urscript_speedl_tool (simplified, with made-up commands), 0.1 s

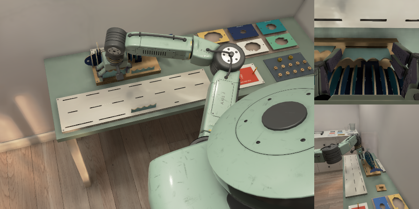R -88 927 712, -7 97 23, -95 0 -31, 99. Base. Camera 971, 8 85 52, 100 -9 0

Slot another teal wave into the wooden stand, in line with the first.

speedl(in_tool([0.000, -0.010, 0.019, -0.17, -0.05, 0.05]), a=5)
rq_move(62)
set_base([0.000, 0.000, 0.00])
